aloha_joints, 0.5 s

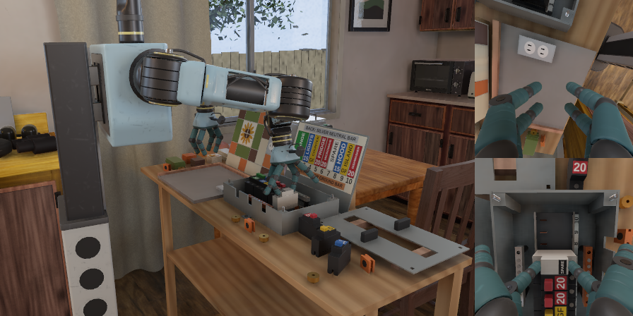R joints 80 15 -102 84 -105 87 65, 466 -68 78, 3 -25 -97, -99 -13 0, 112, tips 19 -92 115, 19 92 115, -19 28 131, -19 -26 131. L joints 77 79 -91 138 -102 83 -98, 325 254 146, 0 0 -100, -93 -37 0, 35, tips 19 25 131, 19 -26 131, -19 -25 131, -19 25 131. Torso joints 747. Base. Camera -146 -1078 497, 39 88 -26, 91 -41 -2
[1.339, 1.375, -1.588, 2.404, -1.784, 1.440, -1.717, 0.31, 0.019, 0.025, 0.131, 0.019, -0.026, 0.131, -0.019, -0.025, 0.131, -0.019, 0.025, 0.131, 1.398, 0.262, -1.788, 1.462, -1.827, 1.521, 1.128, 1.00, 0.019, -0.092, 0.115, 0.019, 0.092, 0.115, -0.019, 0.028, 0.131, -0.019, -0.026, 0.131, 0.747, 0.000, 0.000, 0.000]

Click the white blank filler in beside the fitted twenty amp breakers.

[1.341, 1.381, -1.587, 2.413, -1.784, 1.441, -1.715, 0.31, 0.019, 0.026, 0.131, 0.019, -0.026, 0.131, -0.019, -0.026, 0.132, -0.019, 0.026, 0.131, 1.405, 0.261, -1.789, 1.473, -1.824, 1.537, 1.139, 1.00, 0.019, -0.092, 0.115, 0.019, 0.092, 0.115, -0.019, 0.010, 0.127, -0.019, -0.009, 0.127, 0.747, 0.000, 0.000, 0.000]
